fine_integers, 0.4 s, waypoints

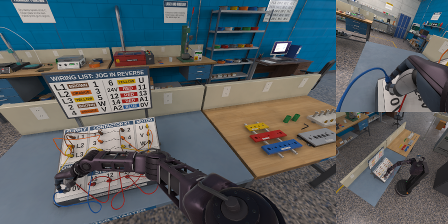R 586 95 105, -7 45 -89, 83 52 20, 1, tips 10 30 104, 13 49 106, 6 38 52, -8 36 46, -18 35 43. Base. Head -43 35. Camera 115 -62 668, 60 -56 -58, -69 -73 0
58648,9523,10532,-13058,-24852,-5514,84,1023,3002,10406,1316,4910,10574,559,3783,5219,-822,3599,4640,-1849,3525,4251,0,0,0,-7548,6121

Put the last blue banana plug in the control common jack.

58965,9411,9847,-13108,-24869,-5469,0,1503,5062,9535,1744,2744,9592,556,3789,5218,-828,3628,4654,-1808,3466,4255,23,-25,1,-7520,6130
